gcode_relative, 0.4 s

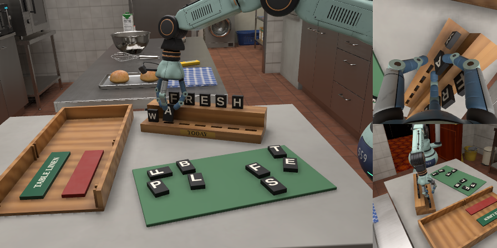R 632 -290 96, 13 11 -99, -34 -93 -15, 36, tips 0 -24 145, 24 12 146, -24 12 146. Base. Camera 596 841 481, -2 -93 -37, -100 4 -4

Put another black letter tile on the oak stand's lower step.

G91 G1 X-2.5 Y-2.5 Z-4.3 A-0.3 B0.1 C-0.1 S21.1
